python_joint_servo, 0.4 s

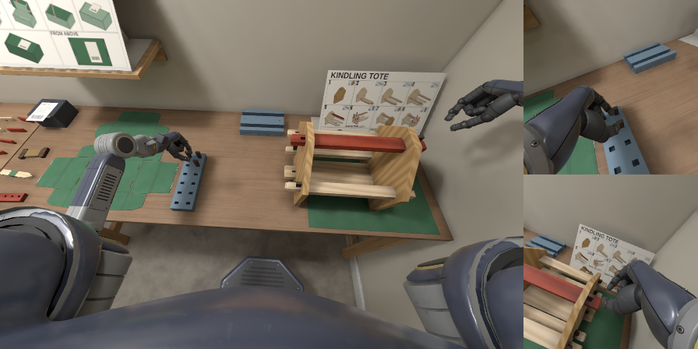R joints 74 67 -39 83 77 -97 1, 469 -440 1199, 0 34 -94, 100 -1 0, 7, tips 15 31 125, 15 62 125, 6 44 74, -10 40 66, -21 39 59. L joints 84 44 -81 94 62 -61 7, 491 297 967, 0 -38 -93, -100 -1 0, 8, tips 15 -30 124, 15 -63 126, 7 -43 74, -10 -41 66, -22 -39 60. Torso joints 690. Base. Head 4 60. Camera 100 4 1534, 50 3 -87, 6 -100 0
right.servo_j([1.298, 1.175, -0.683, 1.449, 1.351, -1.697, 0.023])
right.gripper.move(0.007)
right.move_thumb(0.015, 0.031, 0.125)
right.move_index(0.015, 0.062, 0.125)
right.move_middle(0.006, 0.044, 0.074)
right.move_ring(-0.010, 0.040, 0.066)
right.move_little(-0.021, 0.039, 0.059)
left.servo_j([1.464, 0.762, -1.414, 1.649, 1.077, -1.063, 0.129])
left.gripper.move(0.008)
left.move_thumb(0.015, -0.030, 0.124)
left.move_index(0.015, -0.063, 0.126)
left.move_middle(0.007, -0.043, 0.074)
left.move_ring(-0.010, -0.041, 0.066)
left.move_little(-0.022, -0.039, 0.060)
torso.move(0.690)
base.move(0.000, 0.000, 0.000)
head.move(0.061, 1.048)

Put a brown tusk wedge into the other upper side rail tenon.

right.move_thumb(0.015, 0.032, 0.125)
right.move_index(0.015, 0.063, 0.125)
left.servo_j([1.463, 0.766, -1.407, 1.621, 1.091, -1.048, 0.103])
left.move_ring(-0.010, -0.041, 0.065)
left.move_little(-0.021, -0.039, 0.060)
head.move(0.058, 1.047)
